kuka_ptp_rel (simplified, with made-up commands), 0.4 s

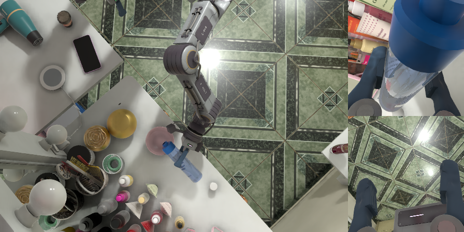R joints 161 -13 59 77 53 -78 7, 308 45 321, 0 0 -100, 0 -100 0, 72. L joints 110 18 -50 96 -47 55 -82, 455 532 84, 88 32 -34, -23 -34 -91, 39. Torso joints 412. Base. Camera 496 557 1378, -10 -12 -99, -77 64 0

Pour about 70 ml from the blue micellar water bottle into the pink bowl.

L: PTP_REL {A1 -1.90, A2 -1.48, A3 -0.42, A4 -0.81, A5 1.57, A6 0.87, A7 -2.28}
L: GRIP(37.5)
